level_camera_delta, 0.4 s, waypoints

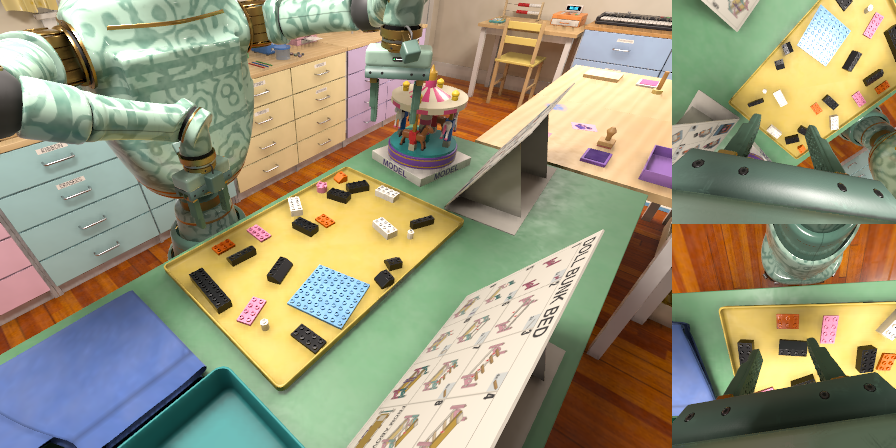R -279 478 646, -1 100 0, 53 0 85, 63. L 106 269 674, -1 100 0, -98 -1 19, 63. Base. Camera 598, -1 62 78, 100 1 0

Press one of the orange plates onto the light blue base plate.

R498562519500526500500 L500500500500500500500 B500500500
